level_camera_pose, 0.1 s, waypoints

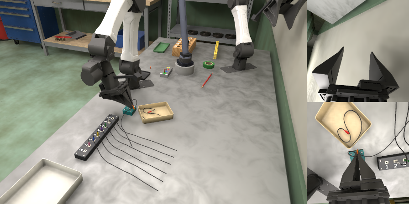R -81 504 731, 34 93 -13, -35 -1 -94, 3. L 499 245 910, 11 54 -84, 95 18 24, 75. Camera 542, 0 56 83, 100 -1 0
R480626433534593487465499406003 L625561477511554416595518524075

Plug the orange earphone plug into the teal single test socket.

R481620431532594486471496404000
